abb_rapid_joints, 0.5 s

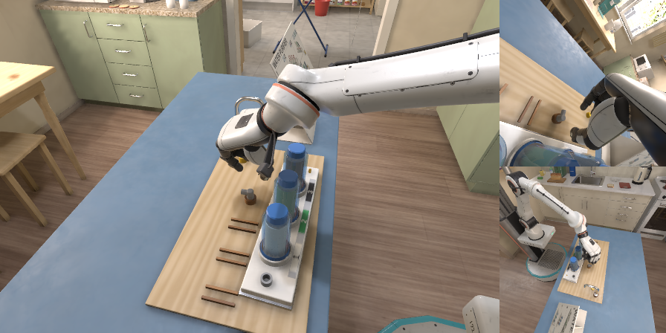R joints 14 18 93 -36 40 0, 698 -216 123, -11 -30 -95, 97 -23 -4, 29, tips 22 31 176, 22 102 178, 9 62 105, -14 57 94, -31 55 84. Torso joints 366. Base. Camera 543 294 606, 22 -72 -66, -96 -28 -2
MoveAbsJ [13.6,18.5,93.4,-36.5,39.9,-0.1], vmax, fine, tool0;
g_MoveTo 29.2;
Set_thumb [21.8,31.3,176.4];
Set_index [21.8,101.8,178.3];
Set_middle [8.9,61.9,105.2];
Set_ring [-14.2,57.3,94.0];
Set_little [-30.6,55.3,84.5];
Set_torso [366.4];
Set_base [0.0,0.0,0.0];

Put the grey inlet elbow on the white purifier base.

MoveAbsJ [14.3,19.5,99.8,-30.6,24.5,-11.2], vmax, fine, tool0;
g_MoveTo 29.7;
Set_thumb [21.9,30.8,176.4];
Set_index [21.7,101.6,178.3];
Set_middle [8.7,61.5,105.2];
Set_ring [-14.4,57.0,93.7];
Set_little [-29.8,56.2,84.0];
